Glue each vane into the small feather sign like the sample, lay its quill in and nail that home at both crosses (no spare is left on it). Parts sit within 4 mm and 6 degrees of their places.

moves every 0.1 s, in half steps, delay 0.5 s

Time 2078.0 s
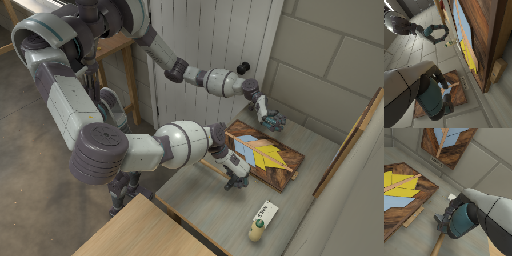C547 R552748406502600503584500445014t536537653i533573654m508570653e450638353 L612730468585513449550515586006t524461633i526423635m509446592e488736579

R498512501e502508501
Rt495532488e502506501
hold
R500498500
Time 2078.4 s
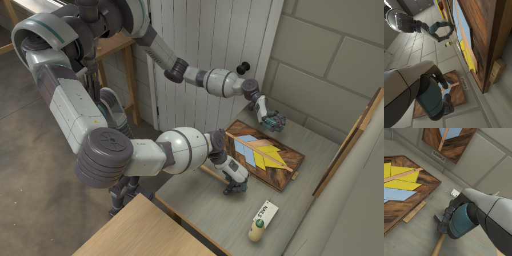C547 R552754406502600503584500445014t536537653i533573654m509571654e451642354 L612730467585513449550515586006t524461633i526423635m509446592e488736579

hold
Rt494533488i497484494m499488494
R500500500
R500502500499500498500t496525492i498488496m499491496
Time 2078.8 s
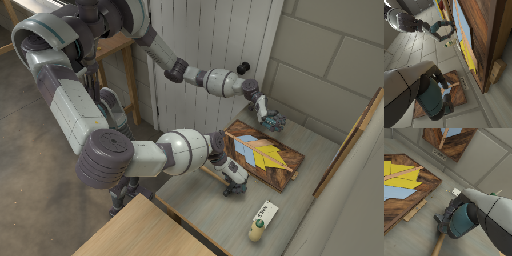C547 R552756406502600503584500445014t536537653i534573654m509571654e452643354 L612730467585513449550515586006t524461633i526423635m509446592e488736579

Rt499509498i500496499m500497499
Rt501500500i501500500m501500500
Rt500499500i501500500
Ri500501500m500501500
Rt499500499m499501499
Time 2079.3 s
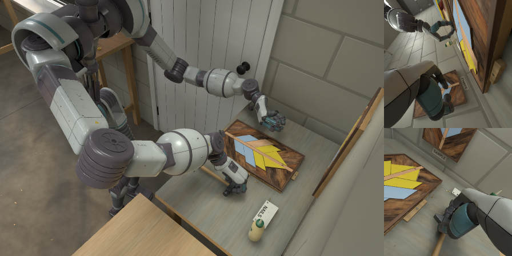C547 R552756406502600504584500445014t536537653i533573654m508571654e452643354 L612730467585513449550515586006t524461633i526423635m509446592e488736579

Rt499498499i500503499m499503499
Rt494494500i500507500m500509500
R500500500t489491500i500511500m500512500
Rt487488500i500511500m501513500
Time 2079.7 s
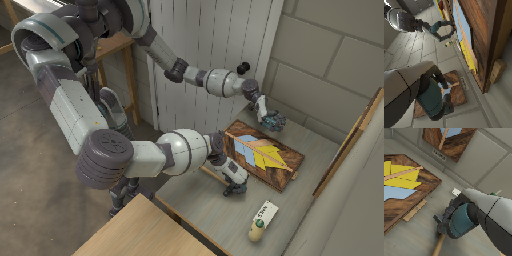C547 R552756406502600503584500445018t537535654i534575655m509573655e451644354 L612730468585513449550515586006t524461633i526423635m509446592e488736579

Rt485490499i500507500m500508500
Rt487493499
Rt490496499
Rt494499500
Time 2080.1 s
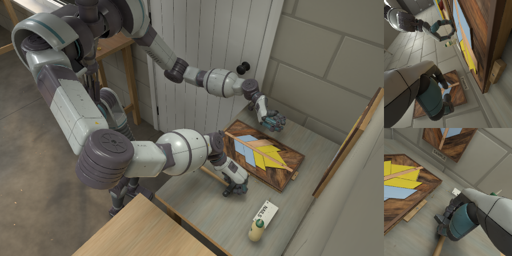C547 R552756406502600503584500445031t532530653i534582654m509581654e452644354 L612730468585513449550515586006t524461633i526423635m509446592e488736579

Rt497500500
Rt500502501
Rt502503501
Rt504503501
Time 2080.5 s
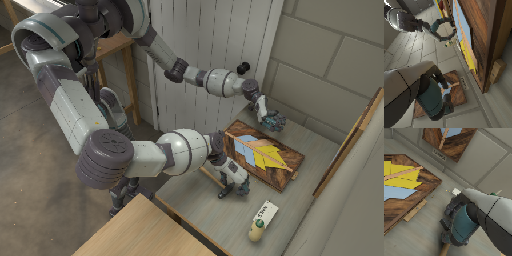C547 R552756406502600503584500445047t517521652i534589654m509589654e452644354 L612730468585513449550515586006t524461633i526423635m509446592e488736579

Rt505504500
R500498500t505503500
R500482500
R500466500
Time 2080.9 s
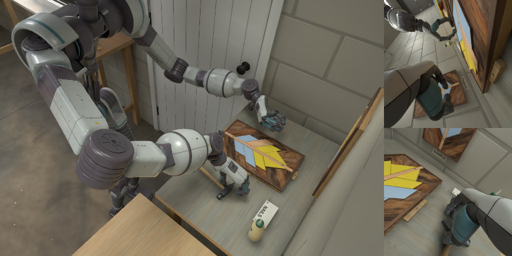C547 R552756406502600503584500445046t515522653i534589654m509589654e452644354 L612730467585513449550515586006t524461633i526423635m509446592e488736579

R498462501498504501500e500472500
R496470499495508504500
R496478499491514505500
R494486500487520506500
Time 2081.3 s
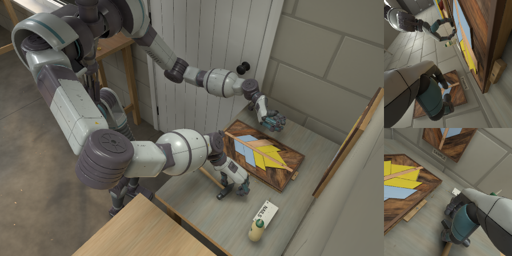C547 R552755406502600503584500445043t521526653i534589654m509589654e451643354 L612730468585513449550515586006t524461633i526423635m509446592e488736579

R493488498488524508500
R493488498488524508500
R494492500489520505500
R496494499490514503500
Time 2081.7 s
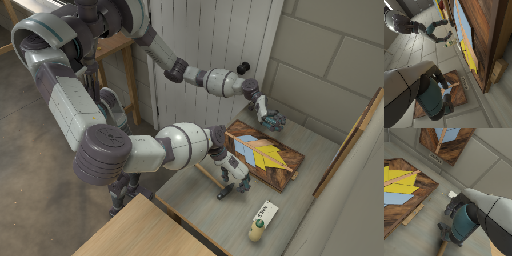C547 R551748406501600500580499440042t521526653i534589654m509589654e452638355 L612730467585513449550515586006t524461633i526423635m509446592e488736579

Re516492512
hold
hold
hold
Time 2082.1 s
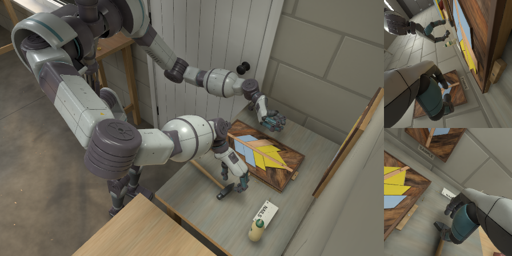C547 R549746405496600492569497428042t521526653i534589654m509589654e458638359 L612730468585513449550515586006t524461633i526423635m509446592e488736579

R498524501495498506500
R499544502494496508500
R499546504496496507500
R501528502497498503500
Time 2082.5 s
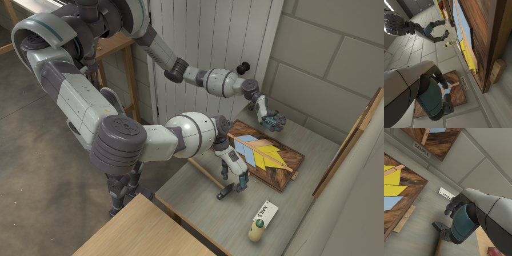C547 R549746405496599490567495426042t521526653i534589654m509589654e460637360 L612730468585513449550515586006t524461633i526423635m509446592e488736579

R500520500
R498520501e506508505
hold
hold
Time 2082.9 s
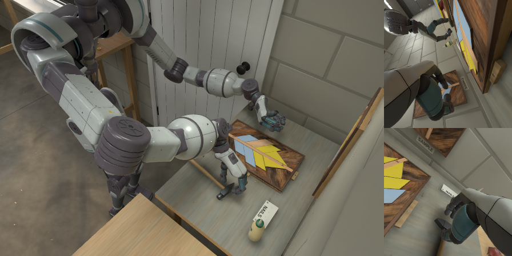C547 R549753405491599487569496428042t521526653i534589654m509589654e463641363 L612731468585513449550515586006t524461633i526423635m509446592e488736579

hold
Rt500503500i500497500m500498500
Rt500507500i500494500m500494500
Rt500510500i500491500m500491500
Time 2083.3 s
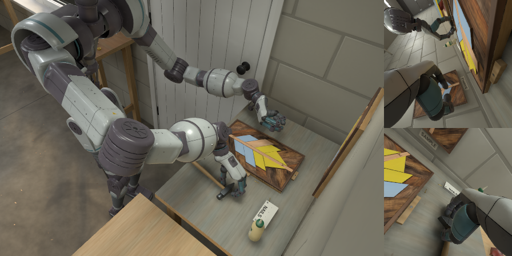C547 R548756405491599486569496428042t521526653i534589654m509589654e464643364 L612730467585513449550515586006t524461633i526423635m509446592e488736579

Rt500511500i500490500m500490500
Rt501511500i500489500m500489500
R500502500t500510500i500495500m500491500
Rt500498500i500495500m500502500
Rt501507498i499497499m500496498
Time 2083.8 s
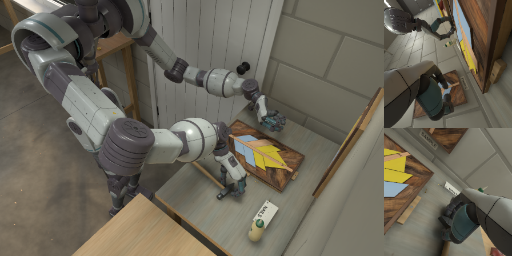C547 R548756405491599486569496428034t521530653i534585654m509585654e464643364 L612730468585513449550515586006t524461633i526423635m509446592e488736579

Rt502521493i498490497m500489495
Rt504533487i497484494m499483493
Rt505536485i497483493m499482492
Rt505536485i497482493m498481492
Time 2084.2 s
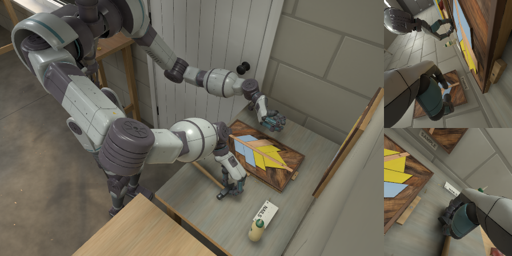C547 R549756405491599486569496428017t521538654i534575655m509577655e464643364 L612730468585513449550515586006t524461633i526423635m509446592e488736579

hold
hold
Ri498482493
hold
Rt504535486i498483493m500483492
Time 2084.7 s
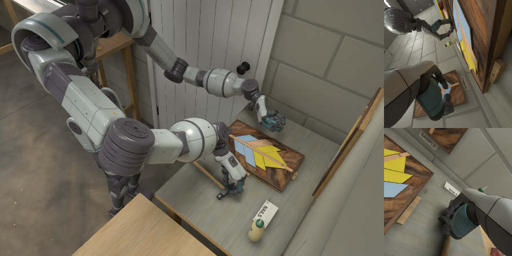C547 R549756405492599486569496428014t521541653i533574654m509576654e464643364 L612730468585513449550515586006t524461633i526423635m509446592e488736579

R500490500
R502470501t503533486
R511448503505500496500e488470489
R521440508514498490500t503533487i497485495m499484493e478468482
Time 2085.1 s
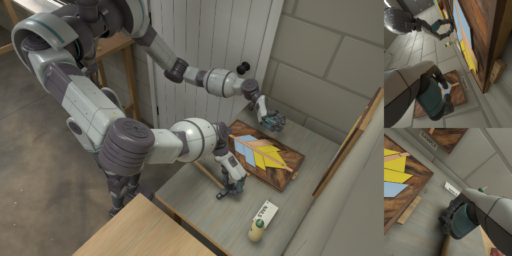C547 R548756405491599486569496428014t521540653i533574654m508576654e464643364 L612730468585513449550515586006t524461633i526423635m509446592e488736579

R531438512522498483500e467478474
R539436513527498479500t503535486i497485494e462484472
R546432514529498479500e463488473
R546432515529500479500t503533487i497486495e465494475
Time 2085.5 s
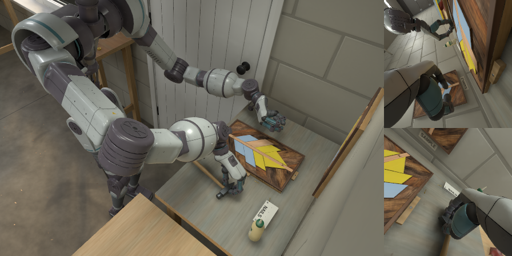C547 R549752405492599486569496428014t522540653i534573654m509575654e463640362 L612730467585513449550515586006t524461633i526423635m509446592e488736579

R546442515531500476500m498485493e468502476
R544454516531498476500e471510479
R544462514531498476500m498486494e472518483
R546466515531498476500e478524488
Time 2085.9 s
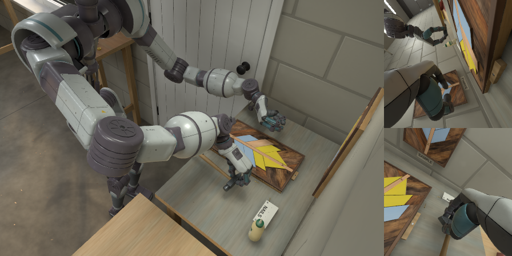C547 R557739409505600502570498428014t522539653i534573654m510575654e455636357 L612730467585513448550515585006t524461633i526423635m509446592e488736579

R546472515531498476500e481530491
R546476515531498476500e485536492
R546480515531500476500
R546490515531500478500
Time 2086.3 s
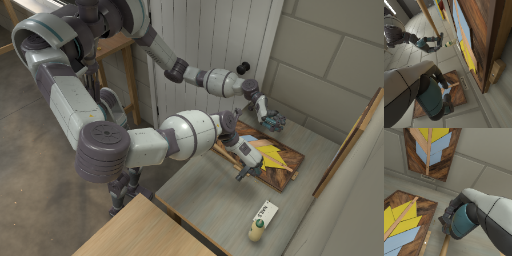C547 R567727413521595523571502429014t521539653i533573654m509575654e450637353 L612730468585513449550515586006t524461633i526423635m509446592e488736579

R547494517531498476500
R547498517531498476500
R547504517531500476500e498572513
R547504517531500476500e499578519
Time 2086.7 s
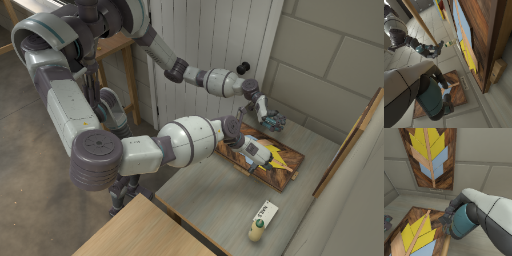C547 R578721418535583543572505431014t521539653i533573654m508575654e447644351 L612730467585513449550515586006t524461633i526423635m509446592e488736579

R547508517531500476500e500592527
R547516519531500476500e500606535
R547520519531500476500m500484493
R548520521531500476500
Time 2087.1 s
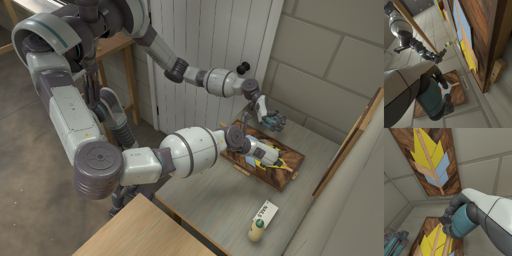C547 R588719422546565560574508434014t520539653i533572654m508576654e446658353 L612730467585513449550515586006t524461633i526423635m509446592e488736579

R545526518529500477500
R538542516526500482500
R524552510517502489500t508532488i498488495m498482492
R510548505508502493500
